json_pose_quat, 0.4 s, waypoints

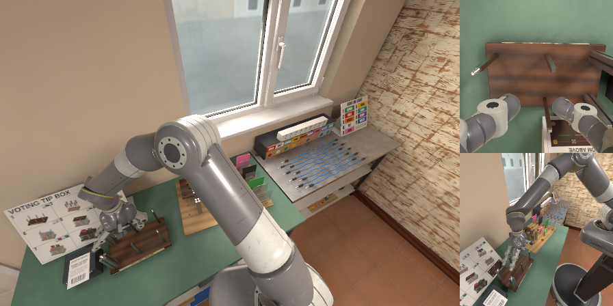R 391 496 221, -1 3 -100, -29 96 3, 34, tips 0 -30 176, 30 125 156, 0 28 178, -30 120 161. Base. Camera 21 144 963, 71 -11 -70, -15 -99 0
{"arm": {"position": [0.391, 0.496, 0.221], "rotation": [0.000, 0.148, -0.989, -0.016], "gripper": 0.034, "thumb": [0.000, -0.030, 0.176], "index": [0.030, 0.125, 0.156], "middle": [0.000, 0.028, 0.178], "ring": [-0.030, 0.120, 0.161]}, "base": [0.000, 0.000, 0.000]}

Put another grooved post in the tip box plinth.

{"arm": {"position": [0.469, 0.359, 0.206], "rotation": [0.001, 0.104, -0.995, 0.000], "thumb": [0.000, -0.029, 0.176], "ring": [-0.030, 0.121, 0.160]}}
